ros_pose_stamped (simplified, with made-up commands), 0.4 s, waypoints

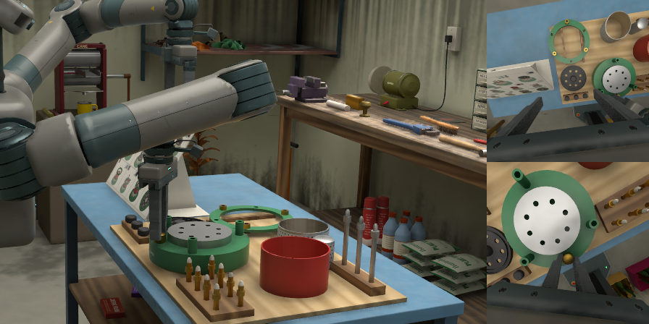R 415 5 86, 0 -1 -100, -60 -80 0, 27. L 546 261 325, 0 0 -100, 0 -100 0, 128. Base. Camera -115 -1632 646, 40 89 -22, 92 -40 4
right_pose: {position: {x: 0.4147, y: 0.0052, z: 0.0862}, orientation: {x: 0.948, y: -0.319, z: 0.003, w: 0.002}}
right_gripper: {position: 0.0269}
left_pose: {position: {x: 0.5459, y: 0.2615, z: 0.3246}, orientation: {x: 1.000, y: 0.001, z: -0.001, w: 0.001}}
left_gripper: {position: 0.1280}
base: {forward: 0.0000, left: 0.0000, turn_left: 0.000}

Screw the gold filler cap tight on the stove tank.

right_pose: {position: {x: 0.4137, y: 0.0033, z: 0.0868}, orientation: {x: 0.999, y: -0.048, z: 0.002, w: 0.002}}
right_gripper: {position: 0.0419}
left_pose: {position: {x: 0.5457, y: 0.2612, z: 0.3249}, orientation: {x: 1.000, y: 0.001, z: -0.001, w: 0.000}}
